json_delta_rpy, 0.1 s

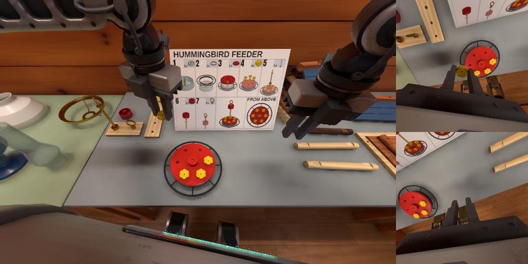R 345 -180 197, -1 0 -100, -1 -100 0, 19. L 346 146 209, 1 0 -100, -26 -97 -1, 27. Base. Head 10 52. Camera 114 13 446, 61 10 -78, 17 -99 0

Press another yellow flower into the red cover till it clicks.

{"left": {"position": {"x": -11.1, "y": -7.1, "z": -12.2}, "rotation": {"roll": 0.1, "pitch": 0.0, "yaw": -1.3}, "grip": 0.00}}
